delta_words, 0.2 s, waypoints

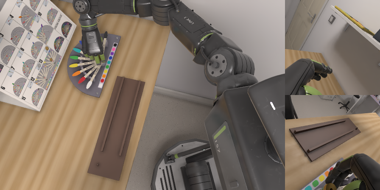R -179 972 558, 1 100 0, 16 0 -99, 19, tips 14 30 124, 24 64 125, 6 64 124, -10 40 63, -21 39 57. L -167 623 -102, -80 35 48, 51 -3 86, 96, tips 15 12 123, 21 -106 124, 4 -106 125, -13 -107 122, -28 -104 102. Base. Camera 1035, -1 93 37, 100 1 0

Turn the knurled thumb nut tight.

R right 1 away 1 cw 23 close 15t503520494i498490497m500491497r500500497l501501497 L left 1 tipaway 0 B500500500
